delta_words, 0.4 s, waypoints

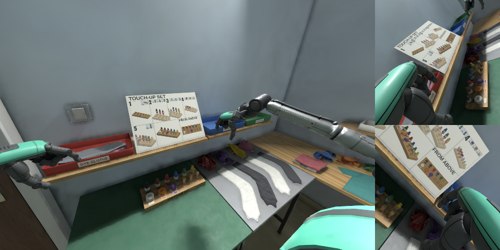R 184 262 551, 1 98 22, -59 -17 79, 47, tips 15 5 124, 15 89 125, 6 43 74, -10 41 66, -22 39 59. L -350 258 278, 22 90 37, -47 43 -77, 47, tips 15 -5 124, 15 -89 126, 6 -44 75, -10 -40 66, -22 -39 59. Base. Head -28 20. Camera 1435, 1 38 93, 100 -2 0

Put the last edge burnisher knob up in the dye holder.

R left 1 down 1 away 1 tipright 1 close 1t500500500i500499500m500500499r500500500l500500500 L down 1 tipaway 0 close 1t500500500i500500500m500500500r500500500l500500500 B500500500 E500500
